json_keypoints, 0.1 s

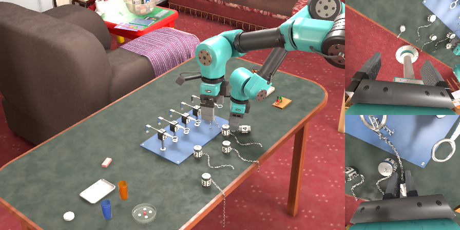R 691 -109 49, 16 4 -99, 25 -97 1, 16. L 676 236 323, 0 0 -100, 0 -100 0, 94. Camera 305 1493 1140, 32 -78 -54, -94 -35 -4
{"right": {"points": [671.5, -113.8, 167.4, 686.6, -92.0, 49.0, 695.5, -126.9, 49.2]}, "left": {"points": [676.2, 235.7, 442.9, 676.3, 178.7, 322.8, 676.3, 292.7, 322.9]}}

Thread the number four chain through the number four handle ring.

{"right": {"points": [672.5, -109.3, 158.8, 687.0, -89.0, 40.1, 693.1, -124.5, 40.2]}, "left": {"points": [676.3, 235.5, 442.8, 676.4, 178.5, 322.8, 676.4, 292.5, 322.8]}}
